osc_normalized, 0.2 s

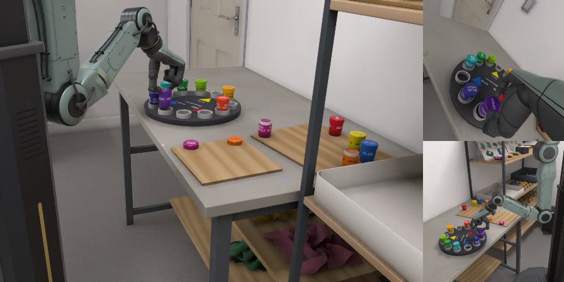R 490 22 892, 0 0 -100, 98 -20 0, 21, tips 22 28 130, 23 82 131, 8 54 76, -14 52 67. Base. Camera -564 -766 1273, 80 46 -39, 51 -86 3

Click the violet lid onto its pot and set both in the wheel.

[0.005, -0.002, -0.094, 0.000, 0.000, 0.000, 0.88, 0.000, 0.000, 0.000, 0.000, 0.000, 0.000, 0.000, 0.000, 0.000, 0.000, 0.000, 0.000, 0.000, 0.000, 0.000]
